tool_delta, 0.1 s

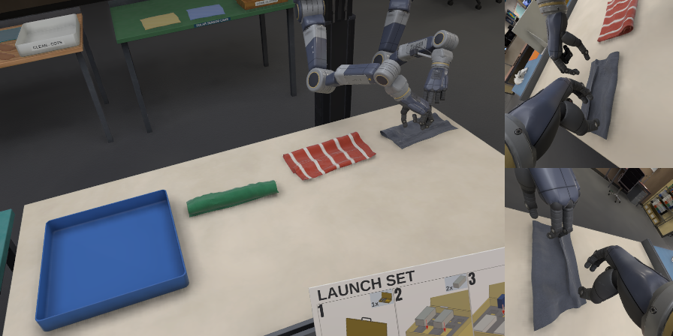R 495 843 1290, 0 100 5, 97 1 -25, 42, tips 15 18 124, 23 75 125, 6 75 125, -10 40 66, -21 39 60. L 586 843 1413, 4 100 -3, 48 0 88, 42, tips 15 -18 124, 23 -75 125, 6 -76 126, -10 -40 66, -21 -39 60. Base. Camera 916, -6 60 79, 100 10 0

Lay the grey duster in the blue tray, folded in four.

R497511499500501483499t500500500i500500500m500500500r500499500l500500500 L508499499501499517501t500500500i500500500m500500499l501500499
